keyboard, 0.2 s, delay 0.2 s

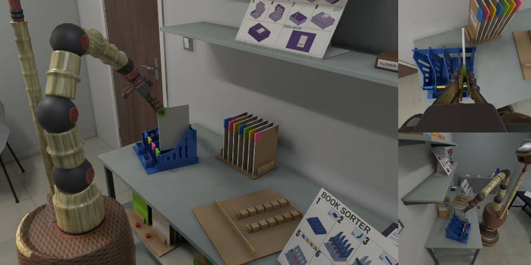R -185 624 1518, 49 85 21, 39 0 -92, 6. Base. Camera 917, 0 44 90, 100 1 0

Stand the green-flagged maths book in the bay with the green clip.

> a4 f25 w11 k2 l1 x6
